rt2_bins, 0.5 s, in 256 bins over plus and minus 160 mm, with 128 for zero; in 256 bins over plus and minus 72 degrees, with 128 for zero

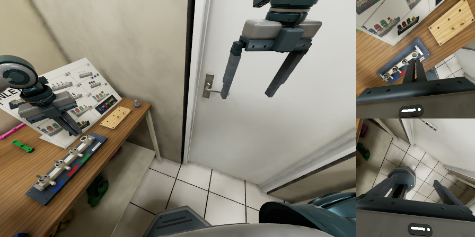R 391 -267 315, 0 0 -100, -12 -99 0, 128. L 511 351 116, 1 0 -100, 50 -87 1, 6. Base. Camera 134 -14 514, 69 -12 -72, -18 -98 0

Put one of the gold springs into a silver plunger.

0 128 128 128 128 128 128 0 46 184 142 128 128 128 243 128 128 128
